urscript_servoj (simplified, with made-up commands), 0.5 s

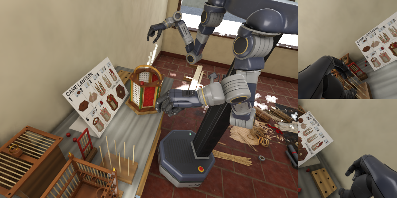R joints 82 19 -32 119 58 -91 -34, 407 -364 327, 34 9 -93, 91 21 36, 19, tips 15 23 125, 15 70 125, 7 43 74, -10 41 66, -22 39 60. L joints 102 26 -54 121 64 -83 -29, 401 368 336, 37 -7 -93, -91 19 -38, 30, tips 15 -24 125, 24 -69 125, 7 -69 125, -10 -40 66, -21 -39 60. Torso joints 723. Base. Camera 519 767 735, -10 -75 -65, -99 5 9
right: servoj([1.4316, 0.3374, -0.5646, 2.0843, 1.0096, -1.5955, -0.6007])
right: rq_move(205)
right: set_thumb([0.015, 0.023, 0.125])
right: set_index([0.015, 0.070, 0.125])
right: set_middle([0.007, 0.043, 0.074])
right: set_ring([-0.010, 0.041, 0.066])
right: set_little([-0.022, 0.039, 0.060])
left: servoj([1.7801, 0.4583, -0.9502, 2.1097, 1.1207, -1.4484, -0.5119])
left: rq_move(176)
left: set_thumb([0.015, -0.024, 0.125])
left: set_index([0.024, -0.069, 0.125])
left: set_middle([0.007, -0.069, 0.125])
left: set_ring([-0.010, -0.040, 0.066])
left: set_little([-0.021, -0.039, 0.060])
set_torso([0.723])
set_base([0.000, 0.000, 0.0000])

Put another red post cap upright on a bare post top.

right: servoj([1.2205, 0.4129, -0.6610, 1.6088, 1.0535, -1.5432, -0.7279])
right: rq_move(206)
right: set_thumb([0.014, 0.023, 0.125])
right: set_middle([0.007, 0.043, 0.073])
right: set_little([-0.021, 0.039, 0.060])
left: servoj([1.7795, 0.4587, -0.9505, 2.1098, 1.1199, -1.4480, -0.5112])
left: rq_move(175)
left: set_thumb([0.015, -0.024, 0.124])
left: set_index([0.024, -0.070, 0.125])
left: set_ring([-0.010, -0.040, 0.065])
set_base([0.000, 0.000, 0.0003])
